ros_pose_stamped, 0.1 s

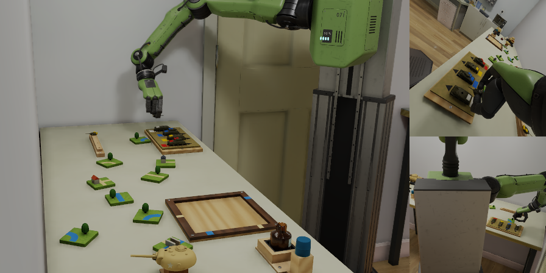R 353 -526 62, 0 4 -100, 54 84 3, 6, tips 18 31 107, 18 61 108, 7 45 63, -10 43 56. Base. Camera 1585 592 463, -78 -57 -27, -60 80 3
pose: {position: {x: 0.3535, y: -0.5261, z: 0.0624}, orientation: {x: -0.279, y: -0.960, z: -0.017, w: 0.003}}
gripper: {position: 0.0064}
thumb: {thumb_x: 0.0176, thumb_y: 0.0314, thumb_z: 0.1067}
index: {index_x: 0.0180, index_y: 0.0608, index_z: 0.1078}
middle: {middle_x: 0.0068, middle_y: 0.0448, middle_z: 0.0628}
ring: {ring_x: -0.0099, ring_y: 0.0434, ring_z: 0.0557}
base: {forward: 0.0000, left: 0.0000, turn_left: 0.000}

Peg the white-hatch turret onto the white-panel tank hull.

pose: {position: {x: 0.3437, y: -0.5190, z: 0.0544}, orientation: {x: -0.282, y: -0.959, z: -0.026, w: 0.009}}
gripper: {position: 0.0000}
thumb: {thumb_x: 0.0168, thumb_y: 0.0344, thumb_z: 0.1047}
index: {index_x: 0.0191, index_y: 0.0556, index_z: 0.1053}
ring: {ring_x: -0.0099, ring_y: 0.0435, ring_z: 0.0558}
